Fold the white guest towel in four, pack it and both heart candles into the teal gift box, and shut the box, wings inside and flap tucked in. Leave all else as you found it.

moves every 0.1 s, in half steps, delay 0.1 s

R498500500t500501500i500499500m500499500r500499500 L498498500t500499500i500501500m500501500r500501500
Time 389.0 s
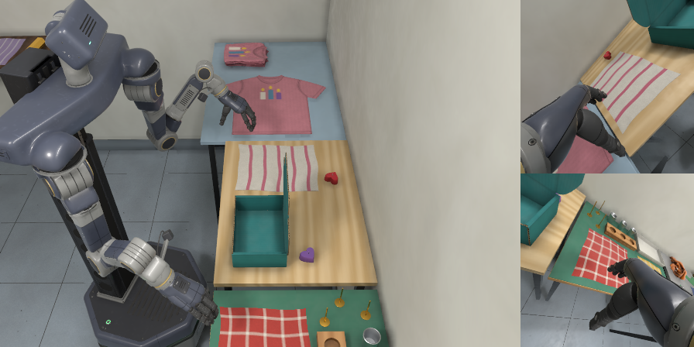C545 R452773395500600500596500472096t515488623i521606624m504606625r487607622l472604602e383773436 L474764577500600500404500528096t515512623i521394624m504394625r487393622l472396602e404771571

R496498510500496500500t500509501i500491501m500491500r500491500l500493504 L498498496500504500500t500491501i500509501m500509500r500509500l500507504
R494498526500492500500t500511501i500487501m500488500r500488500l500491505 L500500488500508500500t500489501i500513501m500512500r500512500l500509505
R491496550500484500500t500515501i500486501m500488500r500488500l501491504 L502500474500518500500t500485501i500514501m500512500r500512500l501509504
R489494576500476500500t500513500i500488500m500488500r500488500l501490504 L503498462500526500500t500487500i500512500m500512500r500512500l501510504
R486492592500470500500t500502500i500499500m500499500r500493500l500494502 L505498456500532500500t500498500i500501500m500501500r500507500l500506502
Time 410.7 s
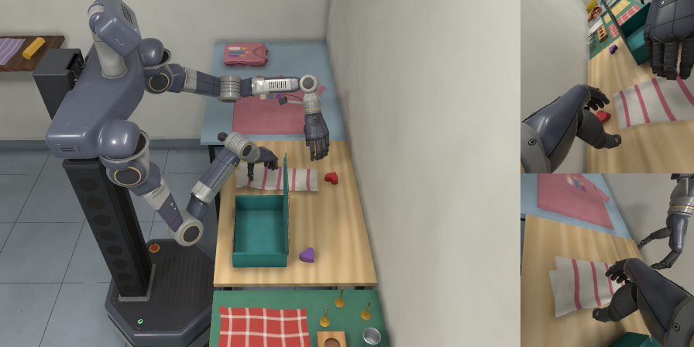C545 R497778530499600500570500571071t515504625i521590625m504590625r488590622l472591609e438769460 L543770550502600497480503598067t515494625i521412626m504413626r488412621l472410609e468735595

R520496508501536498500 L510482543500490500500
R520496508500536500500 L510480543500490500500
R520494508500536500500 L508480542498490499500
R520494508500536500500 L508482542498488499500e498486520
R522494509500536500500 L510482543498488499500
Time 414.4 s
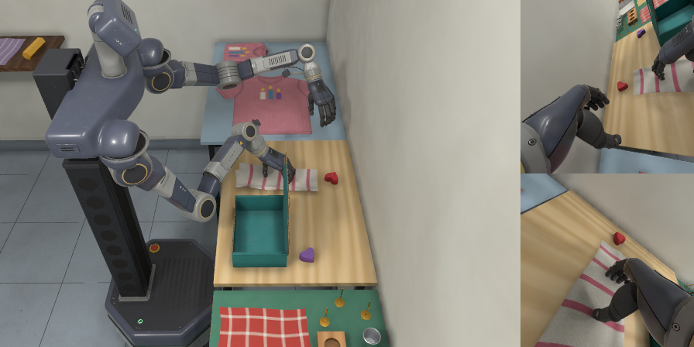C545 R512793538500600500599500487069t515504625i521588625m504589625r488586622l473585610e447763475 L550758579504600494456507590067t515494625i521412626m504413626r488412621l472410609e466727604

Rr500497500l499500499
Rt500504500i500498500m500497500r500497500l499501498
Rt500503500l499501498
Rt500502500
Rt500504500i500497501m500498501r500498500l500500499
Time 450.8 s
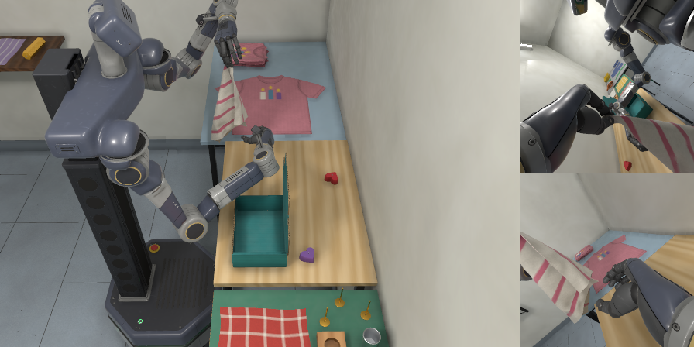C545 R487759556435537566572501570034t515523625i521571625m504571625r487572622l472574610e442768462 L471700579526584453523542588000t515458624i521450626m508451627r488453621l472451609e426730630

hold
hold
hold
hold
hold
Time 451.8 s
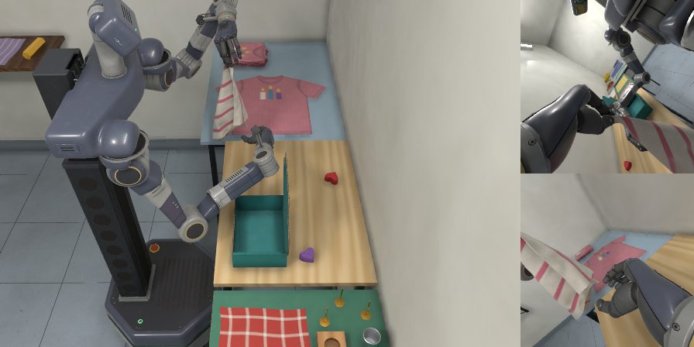C545 R487759556435537566572501570034t515523625i521571625m504571625r487572622l472574610e442768462 L471700579526584453523542588000t515458624i521450626m508451627r488453621l472451609e426730630

hold
hold
hold
hold
hold
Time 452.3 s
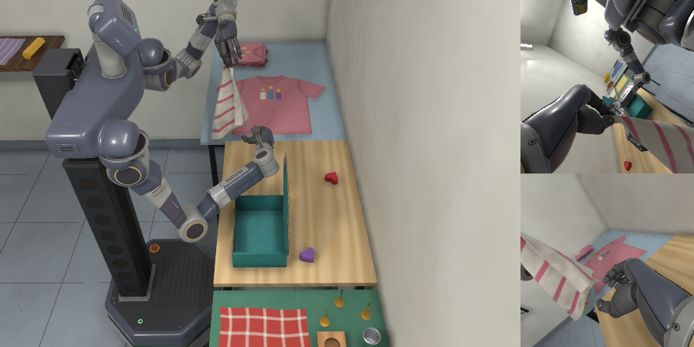C545 R487759556435537566572501570034t515523625i521571625m504571625r487572622l472574610e442768462 L471700579526584453523542588000t515458624i521450626m508451627r488453621l472451609e426730630

hold
hold
hold
hold
R498500499
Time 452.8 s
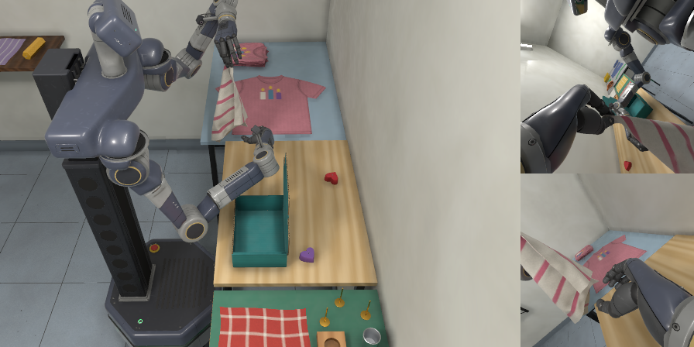C545 R487759556435537566572501570034t515523625i521571625m504571625r487572622l472574610e442768462 L471700579526584453523542588000t515458624i521450626m508451627r488453621l472451609e426730630

R500502508502502501500
R501506517503502503500
R503510524505502506500
R503514530508504507500
R503516537508506507500
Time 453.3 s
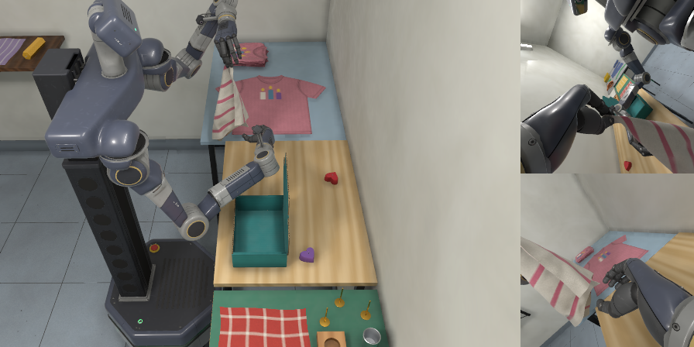C545 R488761562435532569573501569034t515523625i521571625m504571625r487572622l472574610e442767464 L471700579526584453523542588000t515458624i521450626m508451627r488453621l472451609e426730630

R504514535508506507500
R504510528506504506500
R500508519503504503500
R500504508
hold
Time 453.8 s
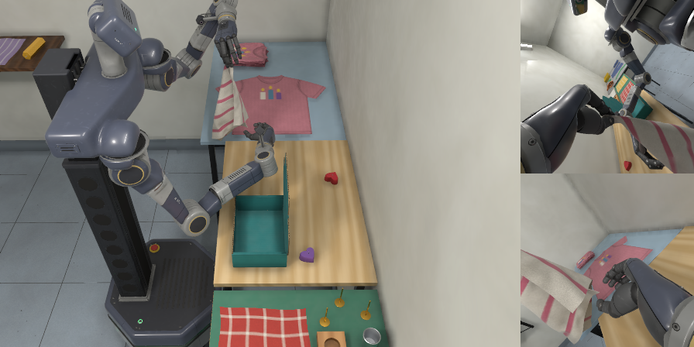C545 R489764569436526572575501566034t515523625i521571625m504571625r487572622l472574610e442767467 L471700580526584453523542588000t515458624i521450626m508451627r488453621l472451609e426730630

R499498497502500501500
hold
hold
hold
hold
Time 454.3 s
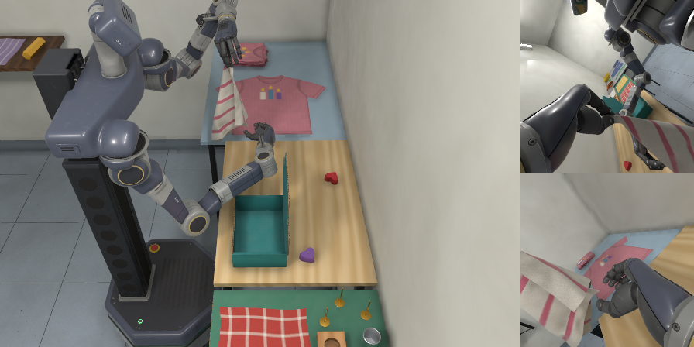C545 R489764569436525573575501566034t515523625i521571625m504571625r487572622l472574610e442767467 L471700579526584453523542588000t515458624i521450626m508451627r488453621l472451609e426730630

hold
R498498499
R496498505
R494498513
R491498522500498500500
R489498528
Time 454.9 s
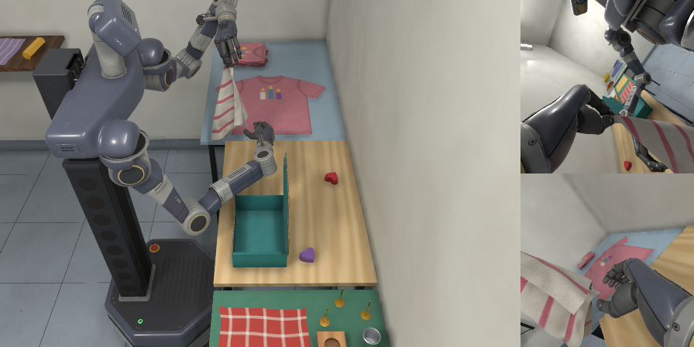C545 R488764572436525572575501566034t515523625i521571625m504571625r487572622l472574610e443766468 L471700579526584453523542588000t515458624i521450626m508451627r488453621l472451609e426730630

R486498525500498500500
R482498517500496500500
R478498510501496498500
R477498505501496498500
R480498502500496500500
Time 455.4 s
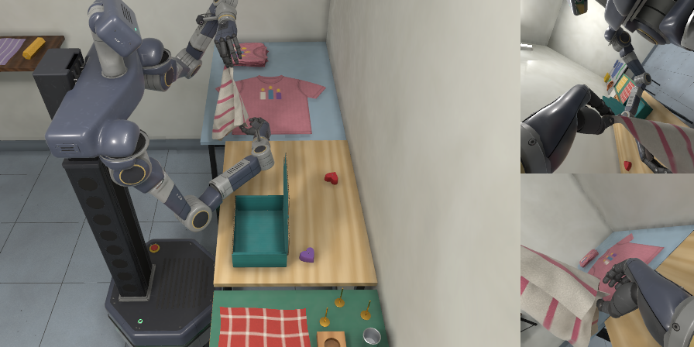C545 R483764577433526570572500569034t515523625i521571625m504571625r487572622l472574610e443766470 L471700579526584453523542588000t515458624i521450626m508451627r488453621l472451609e426730630

R485498502
R490498499
hold
hold
hold
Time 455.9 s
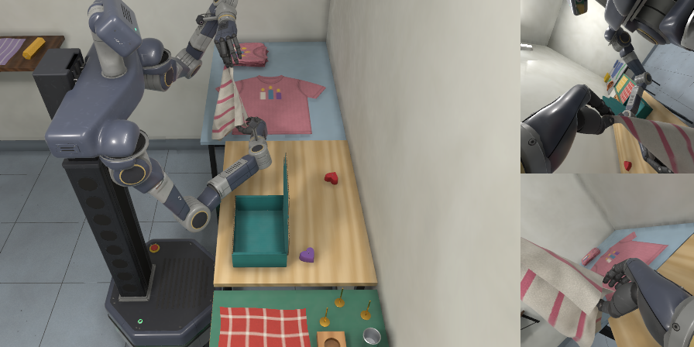C545 R482764578433526569572501570034t515523625i521571625m504571625r487572622l472574610e443766470 L471700579526584453523542588000t515458624i521450626m508451627r488453621l472451609e426730630

hold
Rt500506500i500495500m500495500r500495500l500496500
hold
Rt500506500i500495500m500495500r500495500l500496500
Rt500505500i500495500m500495500r500495500l500495500
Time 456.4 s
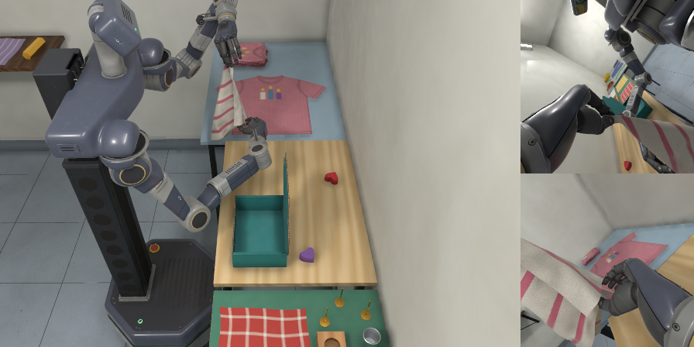C545 R482764578433525569572501570023t515528625i521566625m504567625r487567622l472570610e443766470 L471700579526584453523542588000t515458624i521450626m508451627r488453621l472451609e426730630

Rt500504500i500495500m500495500r500495500l500495500
Rt500504500i500495500m500495500r500495500l500494499
Rt500505500i500494500m500495500r500495500l500494499
Rt500505500i500495500m500495500r500495500l500494500
Rt500505500i500494500m500495500r500494500l500495500
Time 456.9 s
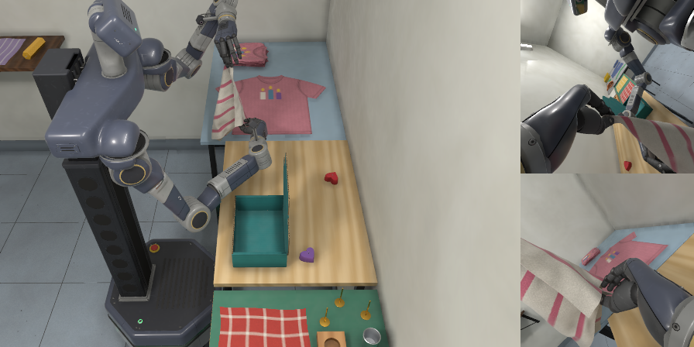C545 R482764578433525569572501570009t515535625i521558626m504559625r487559622l472562609e443766470 L471700579526584453523542588000t515458624i521450626m508451627r488453621l472451609e426730630

Rt500505500i500494500m500495500r500494500l501495500
Rt499505500i500494500m500495500r500494500l501495500
Rt499505500i500494499m500495500r500494500l500495500
Rt500507500i500493499m500495500r500494500l500495500
Rt500508499m500494500r500495500l500495500
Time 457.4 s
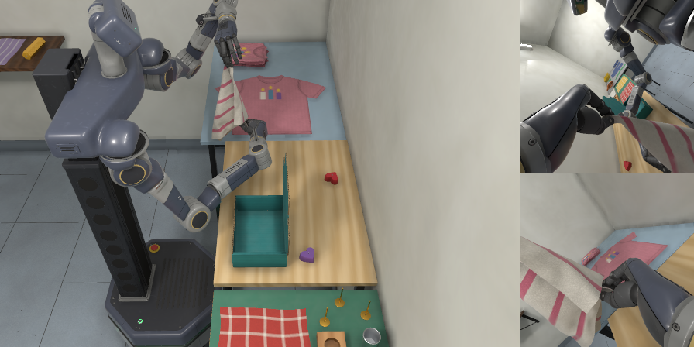C545 R482764578433525569572501570000t515538626i521553626m504553626r487551622l472555609e443766470 L471700579526584453523542588000t515458624i521450626m508451627r488453621l472451609e426730630

Rt500504498m500493499l500495500
Rt501514495i499492497m500495497
Rt503527489i498486494m501493495
Rt504538483i497482492m501491494
Rt505538483i497481492
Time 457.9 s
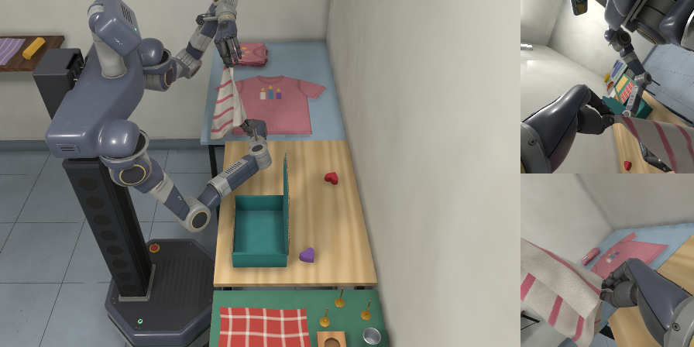C545 R482764578433525569572501570000t514539625i523551626m504551626r487547622l472549609e443766470 L471700579526584453523542588000t515458624i521450626m508451627r488453621l472451609e426730630

hold
hold
hold
hold
hold
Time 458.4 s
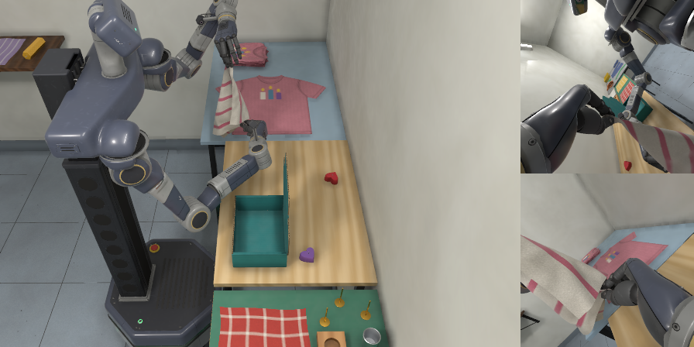C545 R482764578433525569572501570000t512542625i521550626m502552626r487547622l472549609e443766470 L471700579526584453523542588000t515458624i521450626m508451627r488453621l472451609e426730630

hold
hold
hold
hold
hold
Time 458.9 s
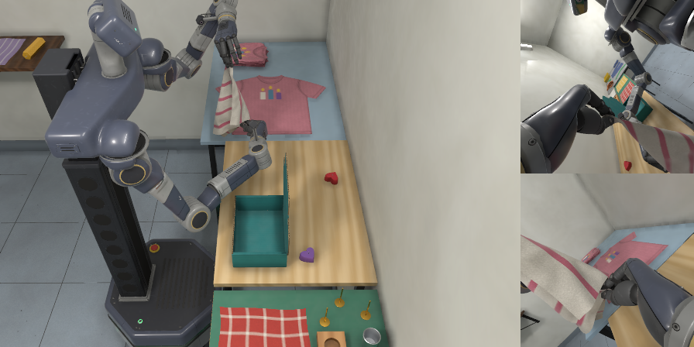C545 R482764578433525569572501570000t512542625i521550626m502552626r487547622l472549609e443766470 L471700579526584453523542588000t515458624i521450626m508451627r488453621l472451609e426730630

hold
hold
hold
hold
hold
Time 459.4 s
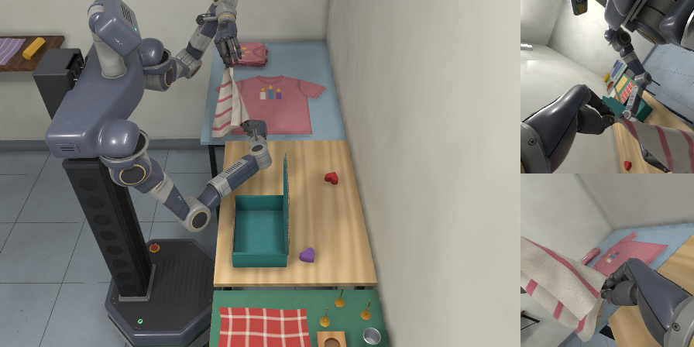C545 R482764578432525569572501570000t512542625i521550626m502552626r487547622l472549609e443766470 L471700579526584453523542588000t515458624i521450626m508451627r488453621l472451609e426730630

hold
hold
hold
hold
hold
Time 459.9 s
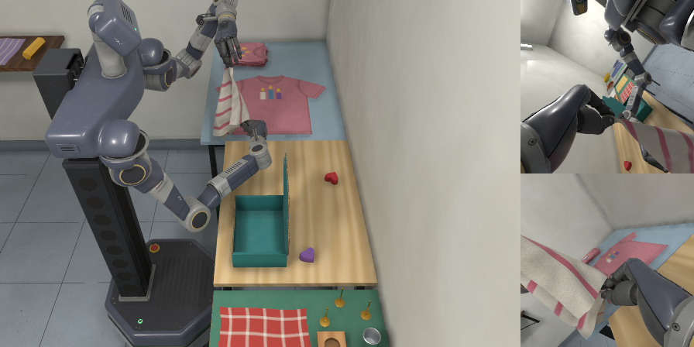C545 R482764578433525569572501570000t512542625i521550626m502552626r487547622l472549609e443766470 L471700579526584453523542588000t515458624i521450626m508451627r488453621l472451609e426730630

hold
hold
hold
hold
hold
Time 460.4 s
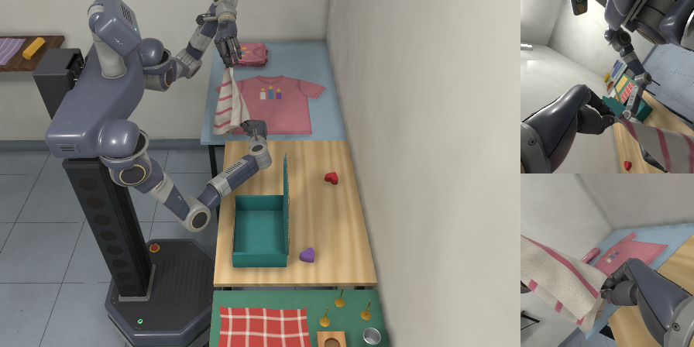C545 R482764578433525569572501570000t512542625i521550626m502552626r487547622l472549609e443766470 L471700579526584453523542588000t515458624i521450626m508451627r488453621l472451609e426730630

hold
hold
hold
hold
hold
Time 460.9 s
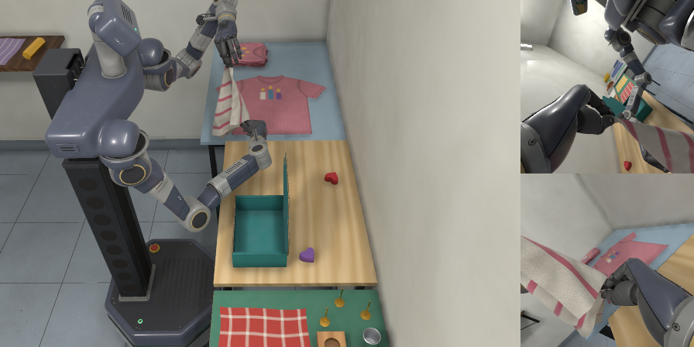C545 R482764578433525569572501570000t512542625i521550626m502552626r487547622l472549609e443766470 L471700579526584453523542588000t515458624i521450626m508451627r488453621l472451609e426730630

hold
hold
hold
hold
hold
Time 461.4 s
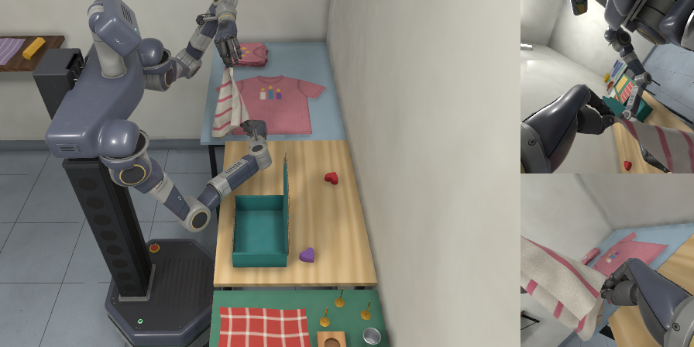C545 R482764578432525569572501570000t512542625i521550626m502552626r487547622l472549609e443766470 L471700579526584453523542588000t515458624i521450626m508451627r488453621l472451609e426730630

hold
hold
hold
hold
hold
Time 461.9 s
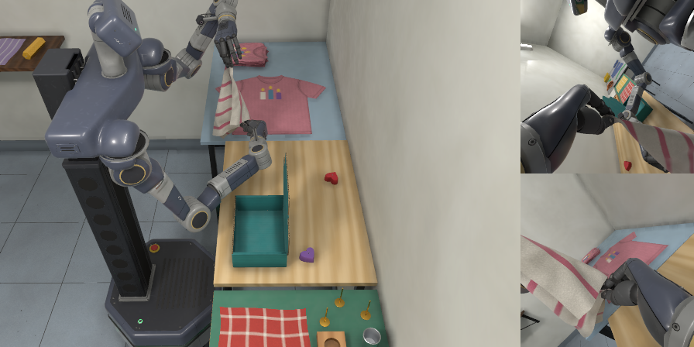C545 R482764578433525569572501570000t512542625i521550626m502552626r487547622l472549609e443766470 L471700579526584453523542588000t515458624i521450626m508451627r488453621l472451609e426730630

hold
hold
hold
hold
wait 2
R495496490499504497500 L505498497500496500500
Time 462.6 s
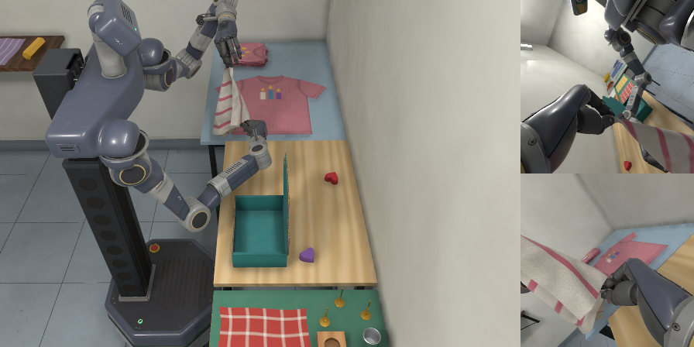C545 R482764578433525569572501570000t512542625i521550626m502552626r487547622l472549609e443766470 L471700579526584453523542588000t515458624i521450626m508451627r488453621l472451609e426730630

R488492477497508495500 L513496498500492500500e497494503
R480488462494514492500 L523494499500488500500e499492504
R476484450492520487500 L534494500501482498500e501492503
R473480445490522484500 L540494500501478498500
R474476444490522484500 L542494500500478500500
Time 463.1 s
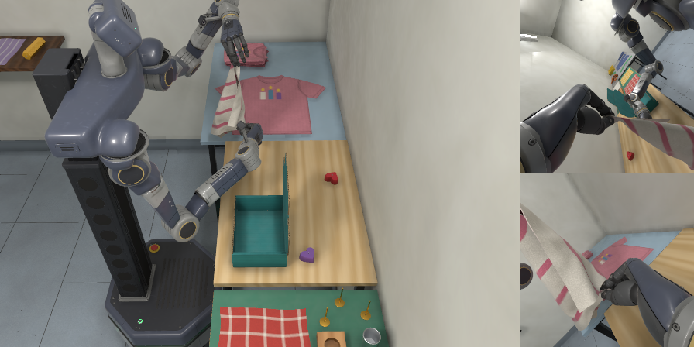C545 R477761567447536577581497558000t512542625i521550626m502552626r487547622l472549609e430771462 L480699580532584457511542590000t515458624i521450626m508451627r488453621l472451609e426728630

R482472444488522486500 L540496498499478502500
R491468447484522484500 L539498495499478502500
R499464449483520482500 L536500492500480500500
R503460451483518482500 L534500492500480500500e501494503
R503460451482520484500 L534500492501480503500e501492504
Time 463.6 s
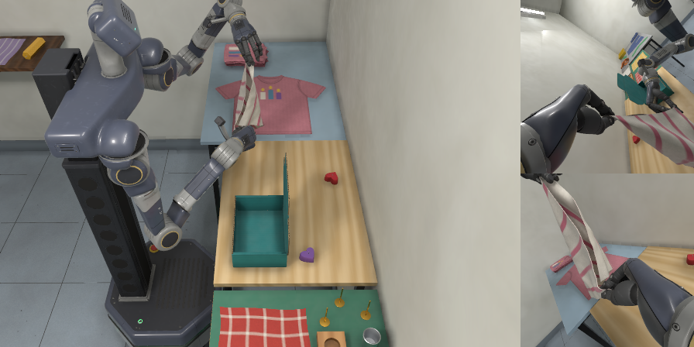C545 R477753553470554579591491541000t512542625i521550626m502552626r487547622l472549609e421774458 L491699579539585463492543590000t515458624i521450626m508451627r488453621l472451609e427726631

R503460451482520484500 L534502492501480503500e506492502
R503460451482518484500 L534502492499482502500e506494500
R505460451482518484500 L534500492499482502500e506494500
R504462453482518484500 L537500490499480502500e508494500
R504464455482518484500 L535504490499480504500e508494500
